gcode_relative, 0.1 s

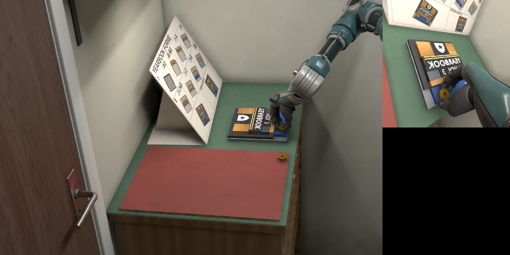R 382 -336 39, 0 1 -100, 54 -84 -1, 17, tips 15 30 124, 24 61 125, 6 63 125, -10 43 56, -22 42 51. Base. Camera 476 1349 1096, 9 -85 -52, -99 -6 -9

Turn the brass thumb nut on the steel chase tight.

G91 G1 X-0.6 Y0.6 Z-0.3 A0.0 B0.0 C-5.3 S2.3
